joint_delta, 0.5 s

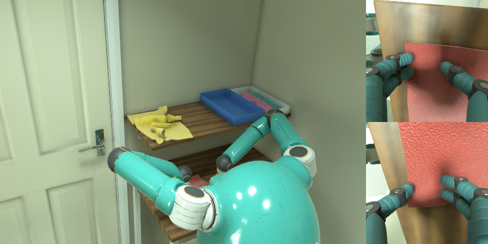R joints 92 53 -106 125 74 -60 100, 320 -141 19, 0 0 -100, 100 -10 0, 38, tips 0 -28 145, 12 27 146, -12 27 146. L joints 95 39 -104 115 -100 61 95, 338 59 19, 0 0 -100, 100 -5 0, 38, tips 0 28 146, 12 -27 147, -12 -27 147. Torso joints 484. Base. Camera -599 680 1069, 74 -49 -46, -53 -85 4

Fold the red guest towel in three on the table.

R497498498503485499511490t500505500i500494500m500495500 L496499502490513499485489t500494499i500506500m500506500
